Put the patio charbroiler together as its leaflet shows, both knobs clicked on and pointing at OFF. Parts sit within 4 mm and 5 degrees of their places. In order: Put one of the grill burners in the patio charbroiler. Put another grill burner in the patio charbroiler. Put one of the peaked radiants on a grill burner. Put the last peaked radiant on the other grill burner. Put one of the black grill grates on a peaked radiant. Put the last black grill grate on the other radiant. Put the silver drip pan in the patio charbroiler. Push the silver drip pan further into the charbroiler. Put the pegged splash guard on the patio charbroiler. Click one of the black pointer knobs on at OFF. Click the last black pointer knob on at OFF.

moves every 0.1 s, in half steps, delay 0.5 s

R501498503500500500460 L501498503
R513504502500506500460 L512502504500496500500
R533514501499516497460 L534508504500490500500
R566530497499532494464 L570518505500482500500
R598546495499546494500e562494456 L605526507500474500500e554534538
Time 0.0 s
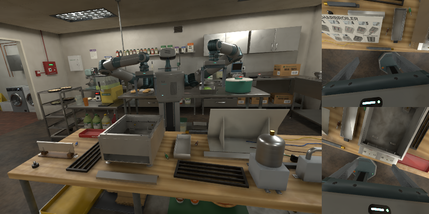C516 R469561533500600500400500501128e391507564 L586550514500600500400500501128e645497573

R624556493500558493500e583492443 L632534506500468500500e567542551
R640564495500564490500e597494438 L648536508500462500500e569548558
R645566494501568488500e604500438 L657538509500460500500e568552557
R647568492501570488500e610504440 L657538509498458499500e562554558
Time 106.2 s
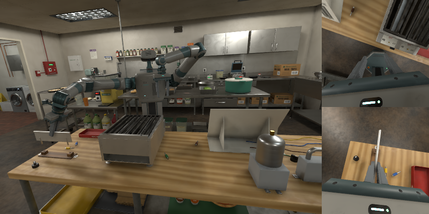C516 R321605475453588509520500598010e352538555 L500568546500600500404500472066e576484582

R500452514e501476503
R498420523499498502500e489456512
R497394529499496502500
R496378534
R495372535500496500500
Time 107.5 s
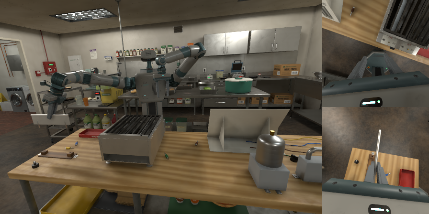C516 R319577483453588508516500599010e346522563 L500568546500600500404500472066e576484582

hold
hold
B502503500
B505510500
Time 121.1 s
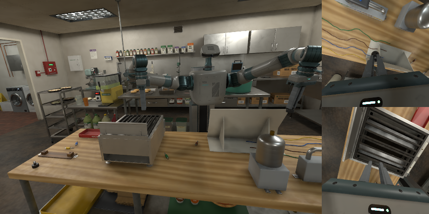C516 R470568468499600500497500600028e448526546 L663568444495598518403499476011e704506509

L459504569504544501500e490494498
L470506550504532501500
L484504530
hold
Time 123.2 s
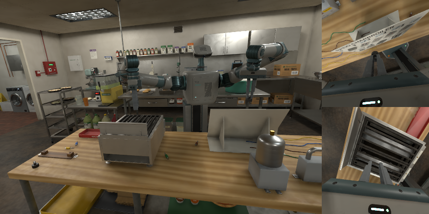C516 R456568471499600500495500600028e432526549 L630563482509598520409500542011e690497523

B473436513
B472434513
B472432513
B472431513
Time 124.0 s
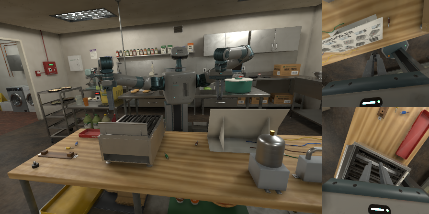C516 R417568478499600500488500599028e388526554 L589563501508598520407500536011e647497545

B471431514
B472433514
B473435513
B474436512
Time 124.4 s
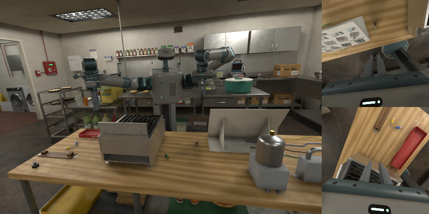C516 R393568481499600500484500599028e361526556 L563563511507598521405500532011e619497558

B475439512
B476442512
B477446511
B479450510
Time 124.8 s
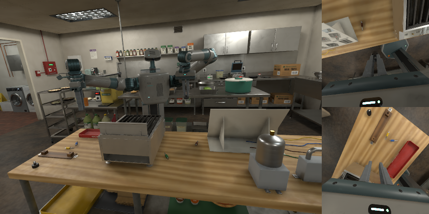C516 R368568484500600500480500598028e333526557 L538563520506598521404500528011e592497569

B481454509
B483458508
B484463508
B486468507
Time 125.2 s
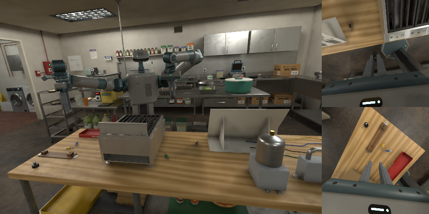C516 R347568485500600500477500597028e309526557 L515563527505598521403500524011e567497578

B489473505
B491478504
B493484503
B495490502
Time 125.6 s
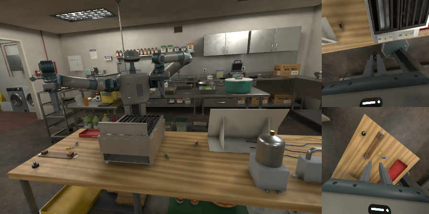C516 R330568485500600500474500597028e290526556 L497563532505598521402500522011e548497585

hold
R505496503500500500500
hold
hold
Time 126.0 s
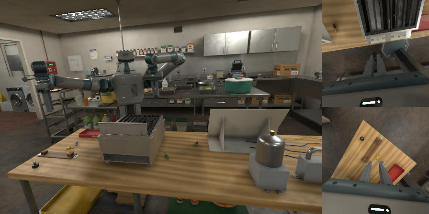C516 R320568485500600500472500596028e279526555 L486563535504598521402500520011e536497588

hold
hold
hold
hold
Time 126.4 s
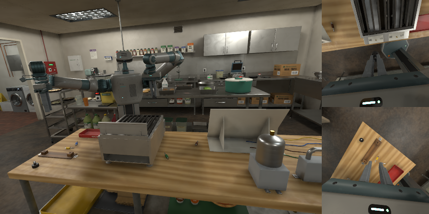C516 R318568485500600500472500596028e277526555 L484563536504598521402500520011e533497589

hold
L499526502
L494556498
R501498503 L489600495e502548470
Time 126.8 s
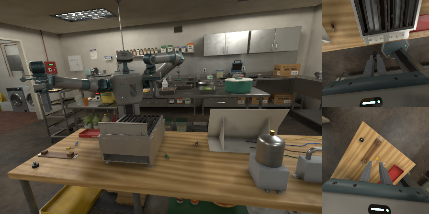C516 R318568485500600500472500596028e277526555 L484563536504598521402500520011e533497589

L487630491e502560462
L487638491e500564461
L487628491e499564463
L491602496e499554470
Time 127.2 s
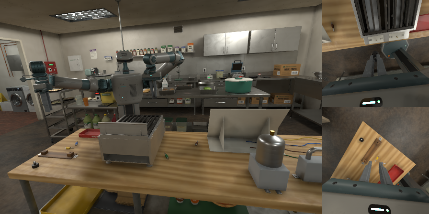C516 R318568485500600500472500596028e277526555 L484564536504598521402500520011e533497589

L492574497e499542477
L497542501
L499520502
hold
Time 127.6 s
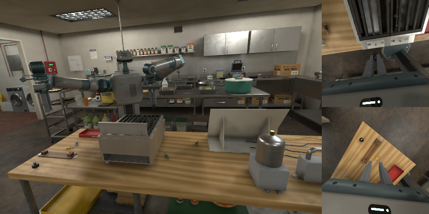C516 R318568485500600500472500596028e277526555 L482582534504597522402500520011e534506584

hold
hold
L502504501
L500512500
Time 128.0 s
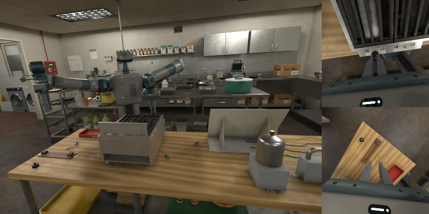C516 R318568485500600500472500596028e277526555 L480597533504598522402500520011e534513580

L500518500
L499522502
L501522503
L501522503
L502522504
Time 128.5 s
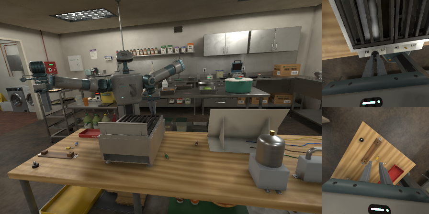C516 R318568485500600500472500596028e277526555 L480598533504598521402500520011e534513580

L501520503
L501520503
L501526503
hold
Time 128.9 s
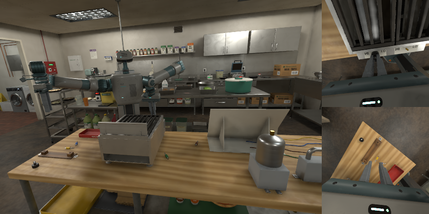C516 R318568485500600500472500596028e277526555 L480601533504598521402500520011e534515579

L501526503
hold
L501524503
L501516503
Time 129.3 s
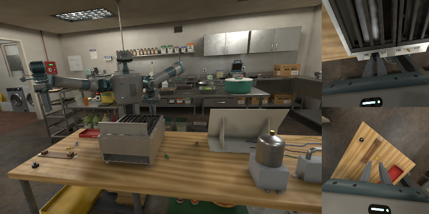C516 R318568485500600500472500596028e277526555 L480603533504598521402500520011e534517578

L501506503
L501500503e497496501
L501496503
L501494503
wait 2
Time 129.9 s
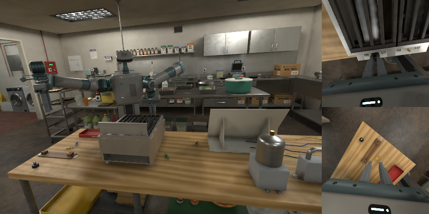C516 R318568485500600500472500596028e277526555 L480604533505598521402500520011e534517578

R495512489500512500508 L501494503500500500518
R489528473500526500500 L501490503
R481554450500546500500 L501472503
R475574431500560500500 L507452505500498500500
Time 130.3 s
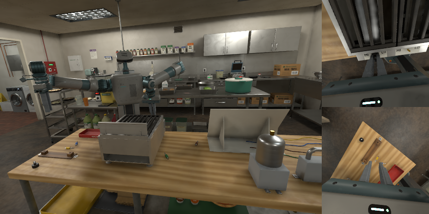C516 R318568485500600500472500596028e277526555 L480604533504598521402500520011e534516578

R469588418499572502500 L531428512497494501500
R467594411497578501500 L561414525494486501500e542456558
R466596408497580501500 L596416540491480499500
R466598408497582501500 L623428551487474498500
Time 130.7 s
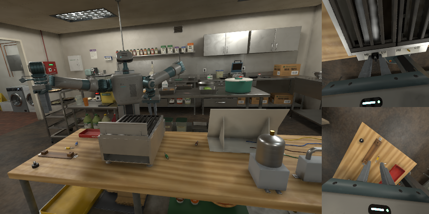C516 R317570483500600500477500597036e277526555 L480603533504598521402500520029e534516579

R466598408496580502500 L638438554487470498500e590480619
R468598410496578502500 L644444556487468498500e589490625
R473596423496566502500 L644446556487468498500e582496627
R478592441496552502500 L644448559487468498500e575506627
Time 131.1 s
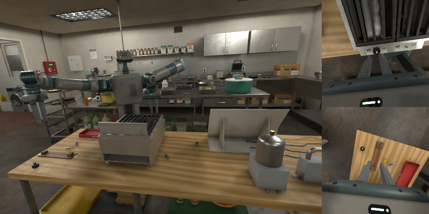C516 R313583471500600501514499599036e282529549 L483593534504598520401500517029e537511583

R485578463496534502500 L641448556487468498500e567512624
R492560480 L635450557488470499500e557518615
R497536493497508501500 L621454550488472499500e544518598
L604462543490476500500
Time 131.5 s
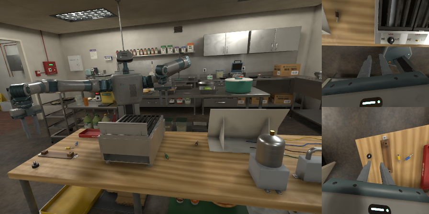C516 R307599456500600501556499583036e292535539 L504582542502599513400502501029e552507603

L578470532493482500500
L554478523496488499500
L532486513
hold
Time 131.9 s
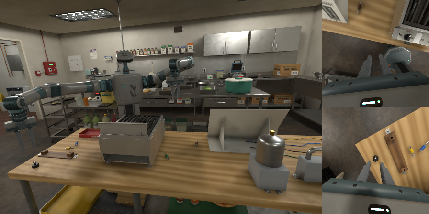C516 R304613448500600501574500568036e299541533 L527574551500600505401501483029e563508624

hold
hold
hold
hold
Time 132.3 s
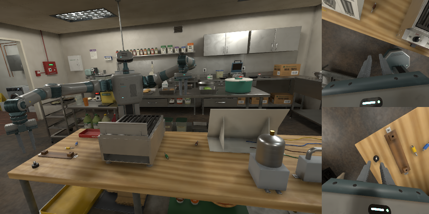C516 R304616447500600500574500567036e299542533 L542569556500600500404500472029e568511637

hold
hold
L499500502
hold
R499496504
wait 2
R501498503
R503510502500498500500
R508530503500496500500
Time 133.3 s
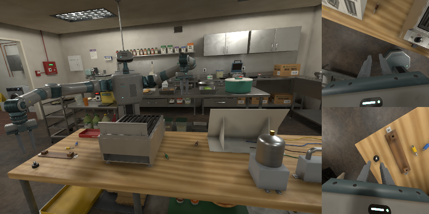C516 R304616447500600500574500567036e299542533 L543568557500600500404500471029e569511638

R509556504500494500500
R507578505500494500500
R504584505
R502580504
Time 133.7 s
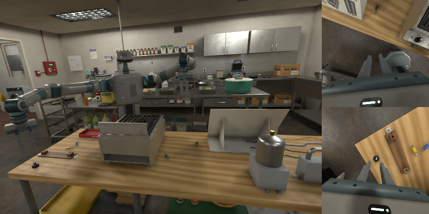C516 R304616447500600500574500567036e299542533 L543568557500600500404500471029e569511638

R501566503
R501550503
R501532503
hold
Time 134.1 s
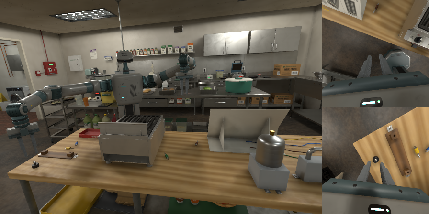C516 R305623447500600500573500569036e300546532 L543568557500600500404500471029e569511638

hold
hold
R501498503500500500464
hold
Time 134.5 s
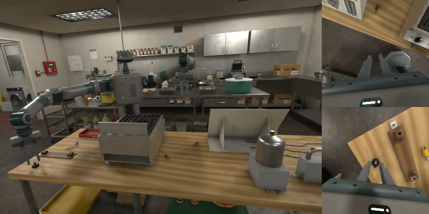C516 R305635447500600500572500569036e301552532 L543568557500600500404500471029e569511638

hold
hold
R501494503
R501476503e506486495
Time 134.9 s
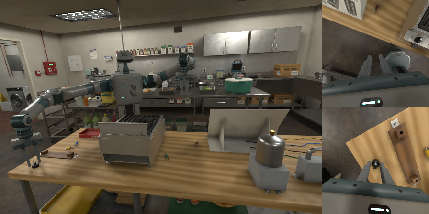C516 R305637447500600500572500569036e301553531 L543568557500600500404500471029e569511638

R501452503
R501422503
R501406503
R499410504
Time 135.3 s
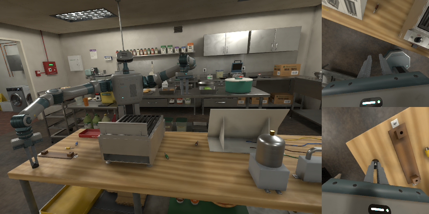C516 R305637447500600500572500569011e301553531 L543568557500600500404500471029e569511638

R499428504
R501456503
hold
R501492503
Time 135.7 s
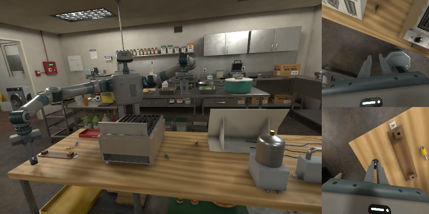C516 R305630447500600500572500569011e300549532 L543568557500600500404500471029e569512638

hold
hold
hold
hold
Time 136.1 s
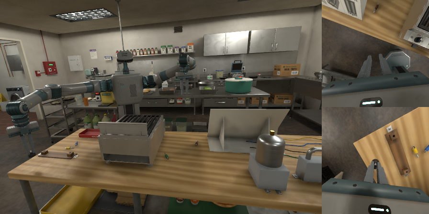C516 R305619448500600500572500569011e299544533 L543568557500600500404500471029e569512638

R521492515500490500500
R544484531500480500500
R578472552500466500500
R602462571500456500500
R622458584501448498500e469468527
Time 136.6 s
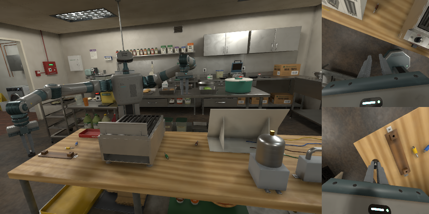C516 R305619448500600500572500569011e299543533 L543568557500600500404500471029e569512638

R633456590501442498500 L501498503
R638454593501440498500
R639454594503438499500
R639454594503438499500
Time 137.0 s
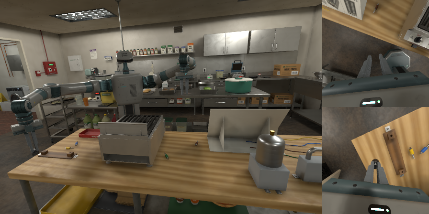C516 R311617451499600500566501575011e296542535 L543568557500600500404500471029e569512638

R639454594503438499500
R639454594503438499500e534472480
R638454593503438499500e545468473
R640454592503438499500e552464470
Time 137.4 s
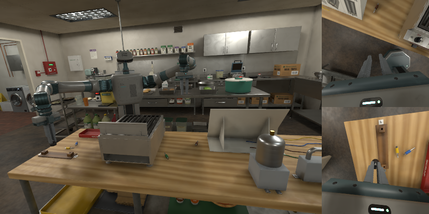C516 R331610464499600499540502592011e290537540 L543568557500600500404500471029e569512638

R639456594503440499500e563466466
R639454594503438499500e572466463
R638454593503438499500e581466461
R638454593503438499500e591464461
